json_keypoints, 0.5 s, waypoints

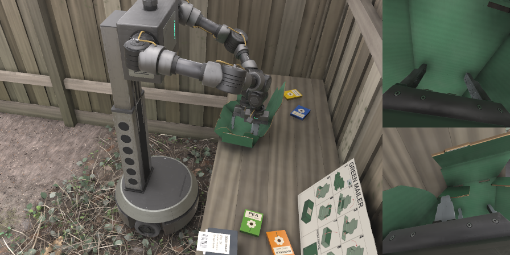R 576 -117 890, 8 -1 -100, -99 10 -8, 0. L 510 -12 817, -2 -26 -97, 100 -10 0, 92. Base. Camera 504 -1369 1948, -15 75 -65, 98 20 1
{"right": {"points": [566.3, -115.6, 1009.8, 586.2, -117.9, 891.1, 566.4, -116.0, 889.4]}, "left": {"points": [512.8, 18.6, 932.7, 565.6, -17.9, 816.9, 454.1, -6.9, 816.8]}, "base": [0.0, 0.0, 0.000]}

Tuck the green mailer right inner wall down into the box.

{"right": {"points": [557.2, -114.3, 994.6, 561.9, -115.0, 874.2, 542.0, -113.0, 875.1]}, "left": {"points": [502.1, 64.4, 1031.2, 556.7, 41.5, 914.4, 452.2, 51.9, 910.8]}, "base": [0.1, 0.0, 0.000]}
